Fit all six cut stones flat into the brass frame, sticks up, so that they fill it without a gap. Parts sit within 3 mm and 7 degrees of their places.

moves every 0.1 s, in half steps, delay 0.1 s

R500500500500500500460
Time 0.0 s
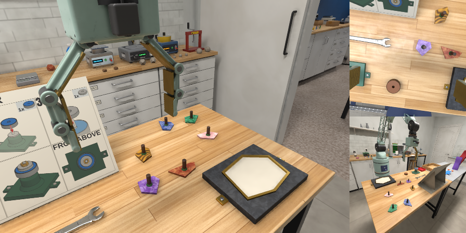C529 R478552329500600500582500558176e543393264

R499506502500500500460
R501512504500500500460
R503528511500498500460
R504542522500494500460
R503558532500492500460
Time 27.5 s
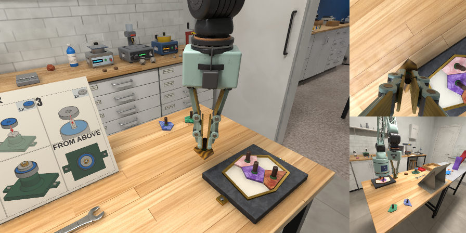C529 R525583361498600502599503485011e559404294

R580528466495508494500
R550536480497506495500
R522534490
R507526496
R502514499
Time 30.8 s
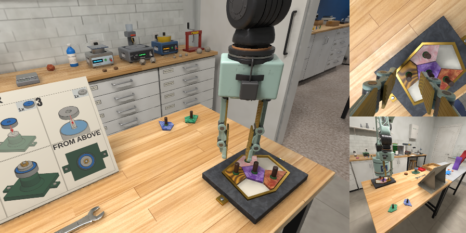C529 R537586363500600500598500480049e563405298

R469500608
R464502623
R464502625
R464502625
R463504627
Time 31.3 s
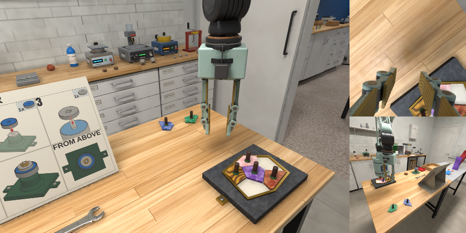C529 R529586391501600498598499480049e559419313

R463504627
R463502627
R462502624
R464504625
R465508621
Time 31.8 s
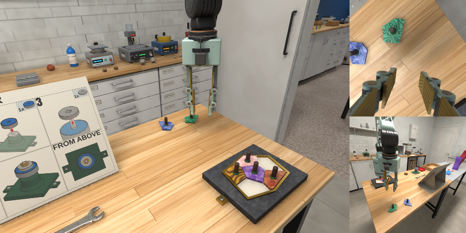C529 R520585423501600497598498480049e554440331

R468514611
R474524584
R483532555
R491532529
R496524511
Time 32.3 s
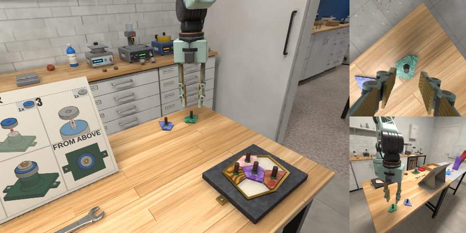C529 R514591442501600498598498480049e550459342

R499514502
hold
hold
hold
R500516500502500501482
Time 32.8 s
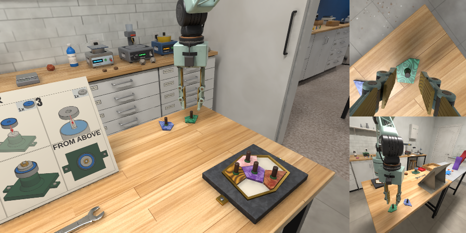C529 R514593442500600500598499480049e550459342

R500530500
R500540500
R500536500
R500526500
R500516500
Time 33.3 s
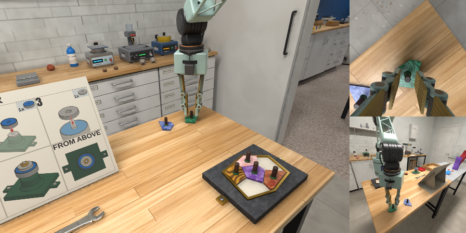C529 R514601442500600500598500480031e550462343

hold
R500502500
hold
R500500500500500500469
hold
R500502500
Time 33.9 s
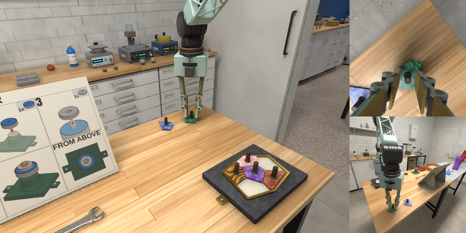C529 R514602442500600500598500480030e550463343

hold
hold
hold
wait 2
R500486500
R501468498
